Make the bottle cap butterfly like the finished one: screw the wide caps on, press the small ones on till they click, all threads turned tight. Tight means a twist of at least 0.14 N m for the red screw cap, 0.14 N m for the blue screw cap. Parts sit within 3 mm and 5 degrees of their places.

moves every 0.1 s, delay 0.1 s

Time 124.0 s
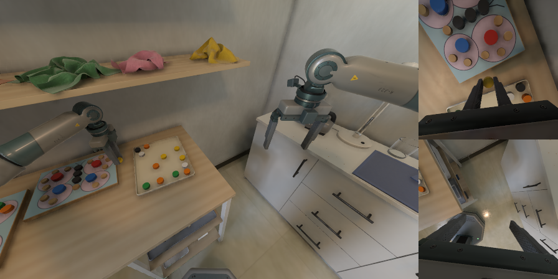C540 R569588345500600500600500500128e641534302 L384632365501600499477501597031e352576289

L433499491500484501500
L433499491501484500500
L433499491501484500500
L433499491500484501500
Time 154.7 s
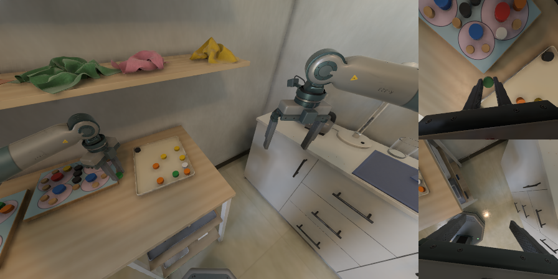C540 R569588345500600500600500500128e641534303 L398632344500600499514501599031e345573277

L453499509501464501500
L463501507500469500500
L473503505500476500500
L484504503500485501500
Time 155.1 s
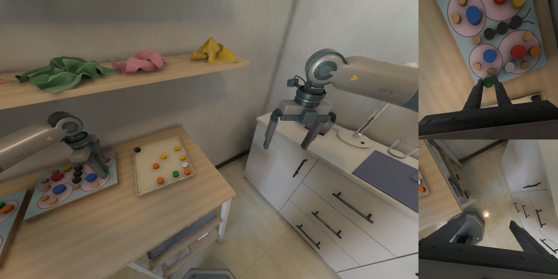C540 R569588345500600500600500500128e641534303 L379632347500600500466501594031e342571271

L492502501501492501500
L497501500
L499499499500499500500
hold
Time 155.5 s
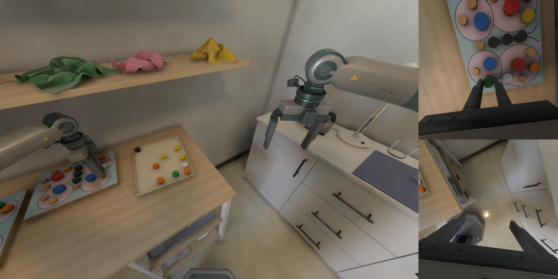C540 R569588345500600500600500500128e641534303 L375633348500600500453500588031e341571270

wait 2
L501499499
hold
L502499499
hold
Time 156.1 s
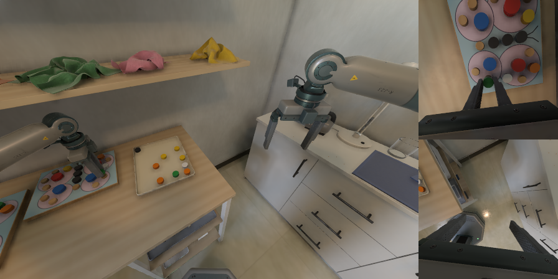C540 R569588345500600500600500500128e641534303 L375633348500600499453501588031e341571270

hold
hold
L501504499
L501510499e501501502
L501515499
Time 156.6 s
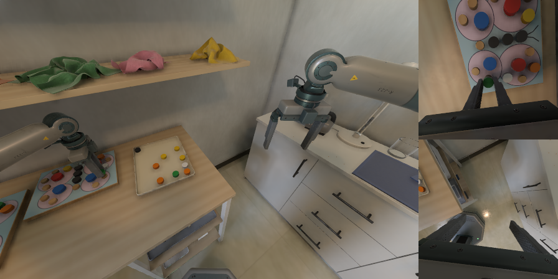C540 R569588345500600500600500500128e641534303 L375634348500600499453501588031e342571270

L500514500
L500511499
L501506499
L501503499
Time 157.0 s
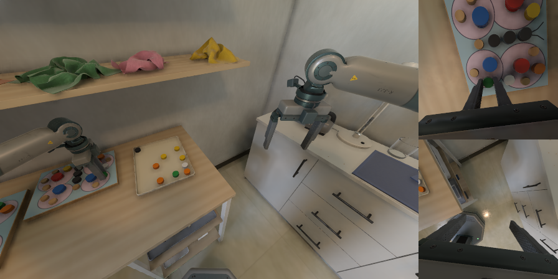C540 R569588345500600500600500500128e641534303 L375639348500600499453501588031e342572270

L501501499500500500510
L501501499500500500505
hold
hold
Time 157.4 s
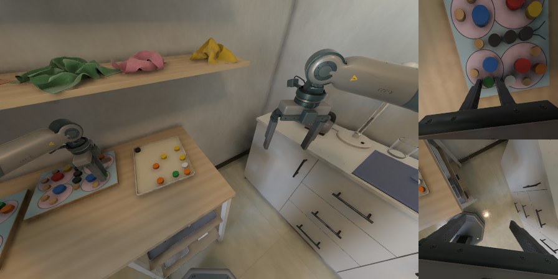C540 R569588346500600500600500500128e641534303 L375640348500600499453501588035e342572270

L500497499
L500489499
L500480499
L501482499
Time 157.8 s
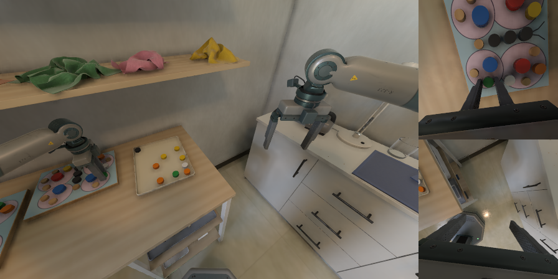C540 R569588345500600500600500500128e641534303 L375638348500600500453500588036e342572270

hold
hold
hold
L501499499500500500478
hold
